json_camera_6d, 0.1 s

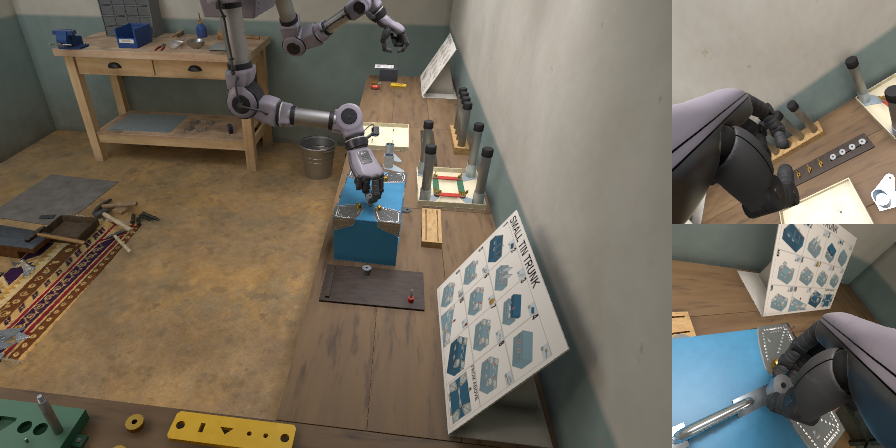R 98 -79 1304, 0 83 56, 46 49 -74, 16, tips 15 30 125, 22 62 125, 5 62 125, -12 43 55, -28 40 51. L 224 -654 1765, 5 84 54, -100 1 7, 7, tips 15 -31 108, 22 -62 109, 5 -43 74, -11 -40 66, -27 -38 59. Base. Camera 1623, 0 -84 -55
{"right": {"position": [0.098, -0.079, 1.304], "rotation": [0.887, -0.254, 0.386, 0.462, 0.494, -0.737], "gripper": 0.016, "thumb": [0.015, 0.030, 0.125], "index": [0.022, 0.062, 0.125], "middle": [0.005, 0.062, 0.125], "ring": [-0.012, 0.043, 0.055], "little": [-0.028, 0.040, 0.051]}, "left": {"position": [0.224, -0.654, 1.765], "rotation": [-0.057, 0.547, -0.835, -0.997, 0.011, 0.075], "gripper": 0.007, "thumb": [0.015, -0.031, 0.108], "index": [0.022, -0.062, 0.109], "middle": [0.005, -0.043, 0.074], "ring": [-0.011, -0.040, 0.066], "little": [-0.027, -0.038, 0.059]}, "base": [0.000, 0.000, 0.000]}

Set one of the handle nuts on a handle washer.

{"right": {"position": [0.099, -0.079, 1.303], "rotation": [0.999, 0.026, -0.022, -0.033, 0.550, -0.835], "gripper": 0.001, "thumb": [0.017, 0.048, 0.119], "index": [0.021, 0.054, 0.123], "middle": [0.005, 0.053, 0.122], "ring": [-0.012, 0.042, 0.056], "little": [-0.027, 0.040, 0.051]}, "left": {"position": [0.225, -0.654, 1.765], "rotation": [-0.057, 0.546, -0.836, -0.997, 0.010, 0.075], "gripper": 0.007, "thumb": [0.015, -0.031, 0.108], "index": [0.022, -0.063, 0.109], "middle": [0.005, -0.044, 0.074], "ring": [-0.011, -0.040, 0.065], "little": [-0.027, -0.038, 0.060]}, "base": [0.000, 0.000, 0.000]}
